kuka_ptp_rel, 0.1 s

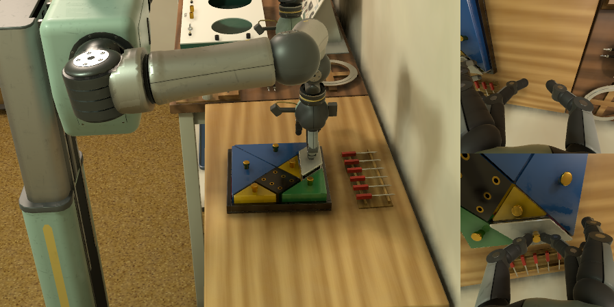R joints 96 3 -108 88 -67 7 87, 496 73 77, 0 9 -100, 3 100 9, 9, tips 0 -16 144, 23 79 145, 0 11 146, -23 84 143. L joints 113 66 -114 110 -78 14 41, 475 349 154, -1 -16 -99, 3 99 -16, 29, tips 0 24 145, 23 -103 129, 0 -23 146, -23 -97 134. Torso joints 772. Camera 306 -1386 1036, 0 84 -55, 100 -3 -4

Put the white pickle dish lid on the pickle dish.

R: PTP_REL {A1 -0.35, A2 -0.12, A3 -0.19, A4 -0.23, A5 0.20, A6 -0.27, A7 -0.12}
R: GRIP(0.0)
L: GRIP(29.5)
